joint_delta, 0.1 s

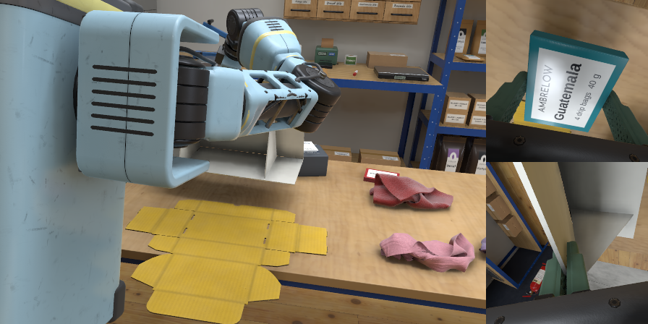R joints 92 29 -58 78 69 -76 -53, 661 -144 330, 47 35 -81, -87 1 -50, 3. L joints 82 37 -84 94 76 -74 -32, 480 151 81, 0 -17 -98, 100 3 -1, 84. Torso joints 484. Base. Camera -427 -457 571, 90 21 -38, 24 -97 3

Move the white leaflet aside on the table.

R500501500505498501503497 L500501500502500501500497 B494520480
